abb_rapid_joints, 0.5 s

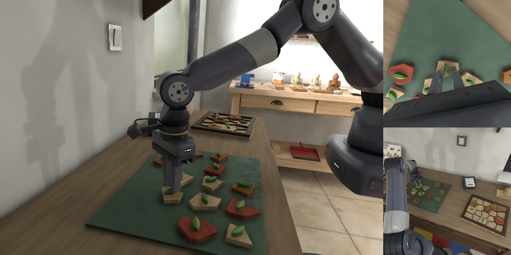R joints -31 67 49 0 64 -21, 585 317 44, 0 0 -100, 79 -62 0, 24. Torso joints 535. Base. Camera 424 788 344, 24 -92 -30, -96 -26 5
MoveAbsJ [-31.1,66.7,49.1,0.0,64.2,-20.7], vmax, fine, tool0;
g_MoveTo 24.1;
Set_torso [534.9];
Set_base [0.0,0.0,0.0];

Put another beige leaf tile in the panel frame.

MoveAbsJ [-31.1,67.5,49.1,0.0,63.3,-20.7], vmax, fine, tool0;
